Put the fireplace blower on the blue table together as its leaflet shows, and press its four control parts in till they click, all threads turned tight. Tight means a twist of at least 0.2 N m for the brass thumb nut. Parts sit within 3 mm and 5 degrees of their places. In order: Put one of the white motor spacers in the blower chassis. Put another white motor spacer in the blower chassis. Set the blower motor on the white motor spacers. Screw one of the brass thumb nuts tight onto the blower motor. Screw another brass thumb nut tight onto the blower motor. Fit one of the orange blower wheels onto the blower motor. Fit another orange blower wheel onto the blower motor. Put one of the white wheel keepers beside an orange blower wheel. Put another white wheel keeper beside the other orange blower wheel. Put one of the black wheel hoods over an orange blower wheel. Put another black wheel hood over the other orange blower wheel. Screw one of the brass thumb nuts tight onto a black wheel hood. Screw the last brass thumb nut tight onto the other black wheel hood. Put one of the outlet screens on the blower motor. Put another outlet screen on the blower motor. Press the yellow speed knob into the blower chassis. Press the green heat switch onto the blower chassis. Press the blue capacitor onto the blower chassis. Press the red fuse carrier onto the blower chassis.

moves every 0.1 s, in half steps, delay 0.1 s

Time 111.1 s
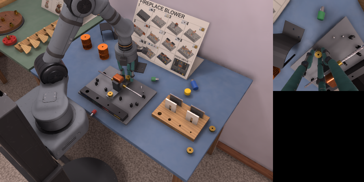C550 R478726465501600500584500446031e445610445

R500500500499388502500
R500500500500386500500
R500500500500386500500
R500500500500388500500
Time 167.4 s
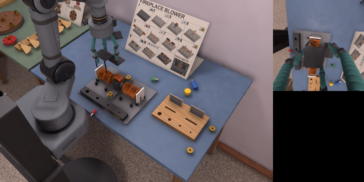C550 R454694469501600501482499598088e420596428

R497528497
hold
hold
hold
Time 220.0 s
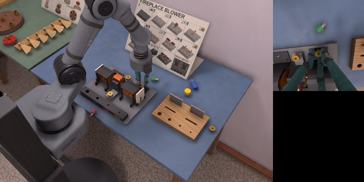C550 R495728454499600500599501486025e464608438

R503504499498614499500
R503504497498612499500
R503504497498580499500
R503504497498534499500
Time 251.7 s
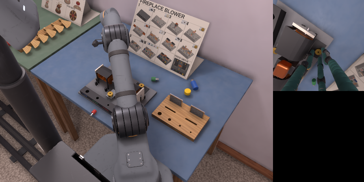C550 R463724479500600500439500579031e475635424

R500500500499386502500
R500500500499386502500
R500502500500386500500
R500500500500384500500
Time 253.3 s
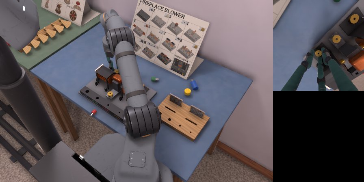C550 R463726479500600500575500434031e479638424

hold
hold
hold
hold
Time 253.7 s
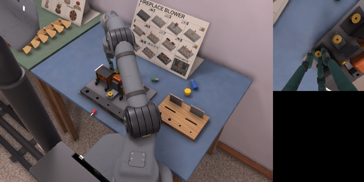C550 R463727479500600500575500433026e479638424

hold
R500500500500502500493
R500500500500536500504
R500500500500582500500
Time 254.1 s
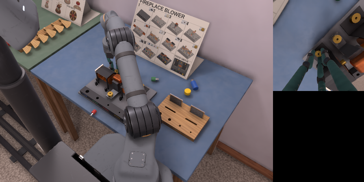C550 R463727479500600500574500433025e479638424

R500500500500608500500
R500500500498616499500
R500500500498616499500
R502500501500616500500
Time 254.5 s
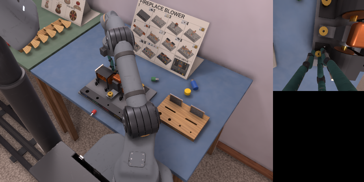C550 R463727479500600500510500400025e478638425

R502500501500616500500
R502500501498616499500
R502500501498616499500
R502500501501616498500
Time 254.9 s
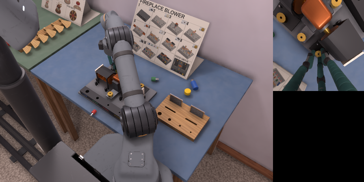C550 R463727479499600500429499430025e478637425

R502500501501616498500
R501500503498616499500
R501500503498616499500
R502500501501616498500
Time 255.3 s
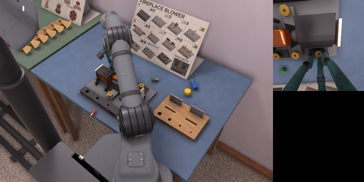C550 R463727479499600500401499511025e477636425

R502500501501616498500
R502500501499616497500
R502500501499616497500
R502500501499616497500
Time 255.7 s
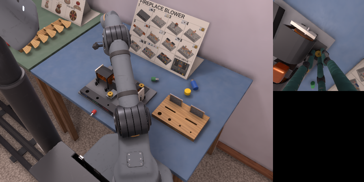C550 R463727479499600500445500584025e475636425

R502500501501616498500
R502500501501616498500e484498496
R502500501499616497500
R502500501499616497500
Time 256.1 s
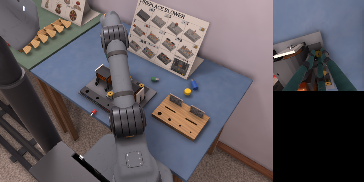C550 R463727479499600500531500595025e473635424

R502500501498616499500
R502500501498616499500
R502500501499592497500
R503500499501558498500
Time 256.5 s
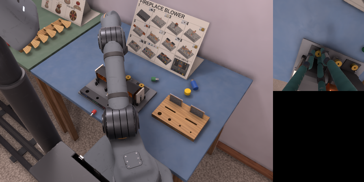C550 R463727479499600500593501536025e471637424

R503500499501538498500
R502500501498532499500
R502500501498532499500
R502500501500532500500
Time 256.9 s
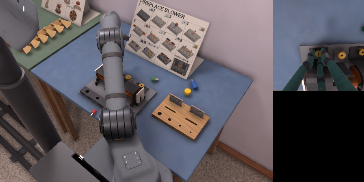C550 R463727479499600500600501504025e470637423

R502500501500532500500e482524492
R500500500500522500500
R501500498501510498500
Re493506497
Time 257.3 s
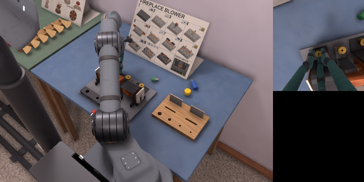C550 R463727479499600500598501479025e468640423

hold
hold
R503500499500498500510
R503500499500498500506
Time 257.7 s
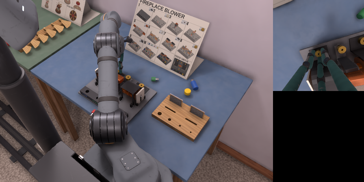C550 R463727479499600500597501477025e467641422

hold
hold
hold
R497498501
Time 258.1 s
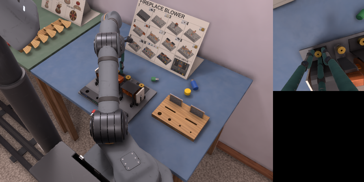C550 R463727479499600500598501478031e467641422

R497492501
R500490500500468500500
R500488500500422500500
R500490500500396500500
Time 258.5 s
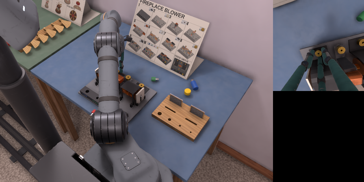C550 R463726479499600500598501481031e468640422

R500492500502390501500
R500494500502390501500
R500496500500390500500
R500500500499390502500
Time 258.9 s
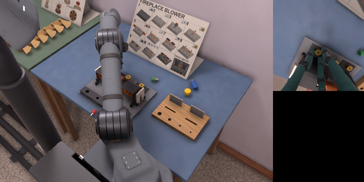C550 R463724479500600500577500564031e469636422

R500502500499390502500
R500500500501390503500
R498498499501390503500
R500500500500390500500
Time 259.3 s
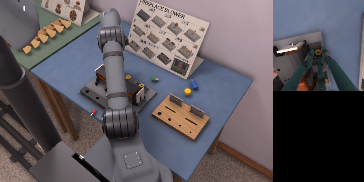C550 R463724479500600500503500600031e471635423

R500502500500390500500
R500500500501390503500
R500500500501390503500
R500500500500392500500
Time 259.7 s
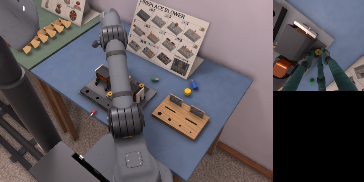C550 R463724479500600500435500576031e473634424

R500500500500392500500
R500500500499390502500
R500500500499390502500
R500500500500390500500
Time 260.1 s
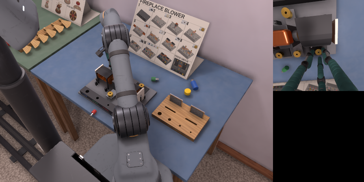C550 R463724479500600500400500492031e475635424

R500500500500390500500
R500500500499390502500
R500500500499390502500
R500500500502390501500
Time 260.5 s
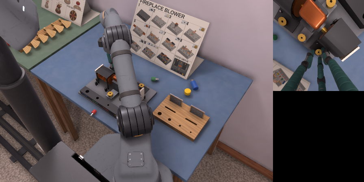C550 R463724479500600500440500420031e477635424

R500500500502390501500
R500500500500390500500
R500500500500390500500
R500502500499390502500
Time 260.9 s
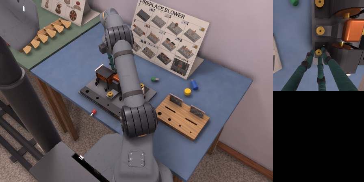C550 R463724479500600500520500402031e478636424

R501506498500392500500
R500512500500424500500
R500518500500468500490
R502514501
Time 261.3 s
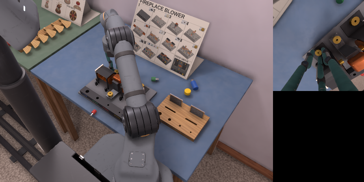C550 R463725479500600500581500441031e478637424

R500506500
hold
R502502501500502500500
R502502501500536500493
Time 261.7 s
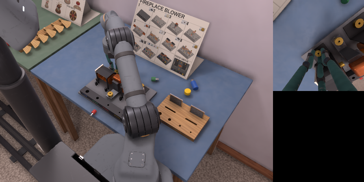C550 R463727479499600500582500443025e478638425

R502502501500584500504
R502502501498610499500
R502502501498616499500
R502502501499616497500
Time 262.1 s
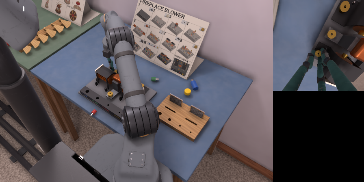C550 R463727479499600500552501415025e478637425

R502502501499616497500e488496502
R502502501498616499500
R502502501498616499500
R502502501498616499500
